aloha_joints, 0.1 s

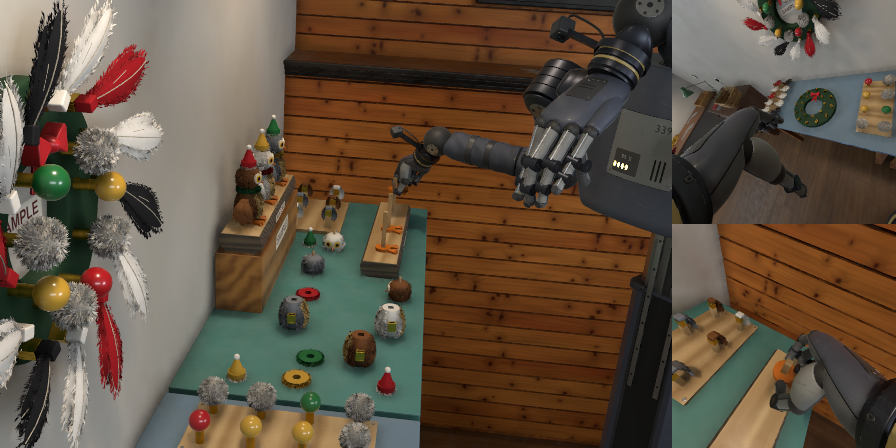R joints -46 17 77 91 23 -58 73, -41 -774 88, 30 -24 -92, -61 -80 1, 19, tips 17 23 107, 17 69 108, 7 44 67, -10 42 60, -21 40 54. L joints 103 37 -70 102 72 -98 60, 554 134 482, 0 0 -100, -100 0 0, 96, tips 15 12 123, 21 -106 124, 4 -106 125, -13 -107 122, -28 -104 102. Torso joints 786. Base. Camera 1332 672 775, -59 -72 -37, -79 62 5
[1.799, 0.640, -1.228, 1.773, 1.260, -1.714, 1.053, 1.00, 0.015, 0.012, 0.123, 0.021, -0.106, 0.124, 0.004, -0.106, 0.125, -0.013, -0.107, 0.122, -0.028, -0.104, 0.102, -0.802, 0.303, 1.352, 1.587, 0.400, -1.012, 1.281, 0.20, 0.017, 0.023, 0.107, 0.017, 0.069, 0.108, 0.007, 0.044, 0.067, -0.010, 0.042, 0.060, -0.021, 0.040, 0.054, 0.786, 0.000, 0.000, 0.000]

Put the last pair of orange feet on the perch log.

[1.799, 0.640, -1.228, 1.772, 1.260, -1.714, 1.053, 1.00, 0.015, 0.012, 0.123, 0.021, -0.106, 0.124, 0.004, -0.106, 0.125, -0.013, -0.107, 0.122, -0.028, -0.104, 0.102, -0.789, 0.302, 1.322, 1.549, 0.381, -0.968, 1.295, 0.17, 0.017, 0.024, 0.106, 0.017, 0.066, 0.107, 0.006, 0.044, 0.067, -0.010, 0.042, 0.060, -0.021, 0.040, 0.054, 0.785, 0.000, 0.000, 0.000]
